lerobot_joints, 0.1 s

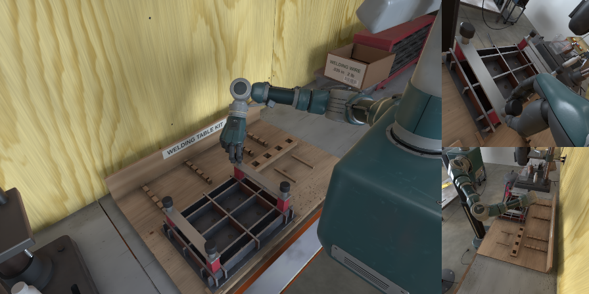R joints 57 42 -56 84 102 -92 -80, 503 -137 155, -1 0 -100, -45 90 1, 20, tips 15 29 124, 25 64 125, 6 63 124, -10 43 56, -22 41 51. Torso joints 795. Base. Camera 25 371 749, 58 -53 -62, -70 -71 -6
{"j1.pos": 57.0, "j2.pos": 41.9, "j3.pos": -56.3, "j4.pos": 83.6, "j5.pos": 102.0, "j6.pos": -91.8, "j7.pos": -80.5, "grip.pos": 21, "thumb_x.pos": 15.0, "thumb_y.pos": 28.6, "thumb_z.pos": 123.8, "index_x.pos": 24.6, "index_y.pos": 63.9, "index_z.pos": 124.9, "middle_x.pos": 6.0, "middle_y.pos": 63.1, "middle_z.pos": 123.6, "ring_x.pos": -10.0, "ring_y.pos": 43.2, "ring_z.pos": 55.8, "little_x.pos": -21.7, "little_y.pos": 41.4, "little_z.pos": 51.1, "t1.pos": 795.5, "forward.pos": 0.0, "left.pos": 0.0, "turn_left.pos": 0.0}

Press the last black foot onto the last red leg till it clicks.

{"j1.pos": 56.3, "j2.pos": 41.8, "j3.pos": -56.8, "j4.pos": 83.1, "j5.pos": 101.4, "j6.pos": -91.3, "j7.pos": -81.0, "grip.pos": 5, "thumb_x.pos": 18.8, "thumb_y.pos": 61.3, "thumb_z.pos": 110.5, "index_x.pos": 21.4, "index_y.pos": 48.3, "index_z.pos": 119.6, "middle_x.pos": 5.7, "middle_y.pos": 49.0, "middle_z.pos": 118.5, "ring_x.pos": -10.3, "ring_y.pos": 42.7, "ring_z.pos": 55.9, "little_x.pos": -21.0, "little_y.pos": 40.6, "little_z.pos": 52.0, "t1.pos": 794.7, "forward.pos": 0.0, "left.pos": -0.1, "turn_left.pos": 0.0}
